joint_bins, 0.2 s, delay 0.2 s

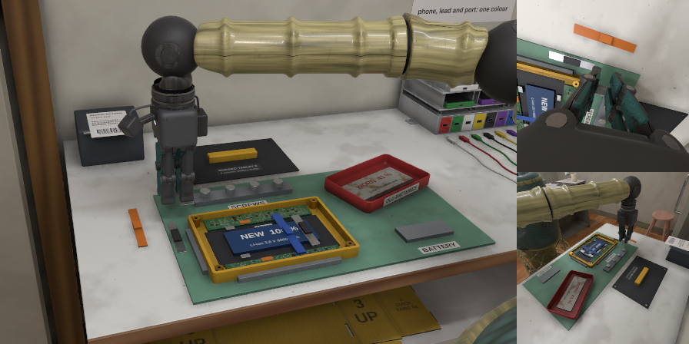R joints 108 14 82 87 -72 -87 -19, 746 134 57, 1 1 -100, 100 1 1, 19. Torso joints 393. Camera -31 285 513, 82 -31 -47, -33 -94 5

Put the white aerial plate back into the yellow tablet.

131 144 128 153 128 130 137 26 128
